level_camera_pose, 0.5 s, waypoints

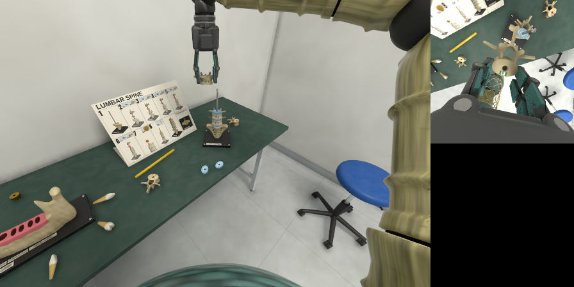R -31 190 597, 0 100 -1, 99 0 11, 46. Base. Head -6 40. Camera 573, 0 65 76, 100 0 0
R492548399500600499599500511046 B500500500 E500500

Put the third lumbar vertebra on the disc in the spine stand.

R503551425500600500600500494036
